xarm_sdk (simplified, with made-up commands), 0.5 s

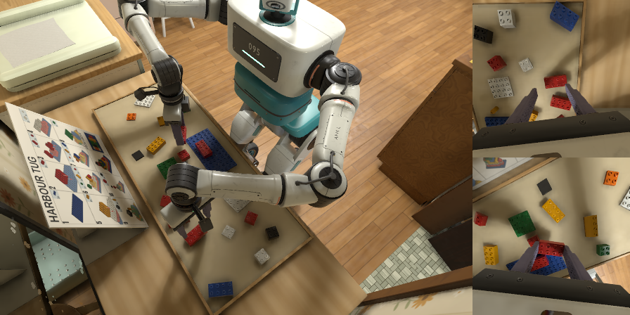R 408 -55 80, 0 0 -100, -60 -80 0, 63. L 549 229 66, 0 -1 -100, 100 6 0, 74. Base. Camera 638 489 816, -36 -40 -84, -77 64 2
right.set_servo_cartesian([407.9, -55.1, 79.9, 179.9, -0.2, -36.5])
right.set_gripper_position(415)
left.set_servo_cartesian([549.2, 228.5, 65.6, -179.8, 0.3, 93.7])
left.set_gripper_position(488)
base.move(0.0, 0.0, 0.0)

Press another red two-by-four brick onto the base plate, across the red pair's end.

right.set_servo_cartesian([338.1, 11.8, 70.8, 180.1, -0.1, -6.8])
right.set_gripper_position(350)
left.set_servo_cartesian([562.3, 242.6, 53.3, -180.3, 0.1, 94.3])
base.move(-0.1, 0.0, 0.0)
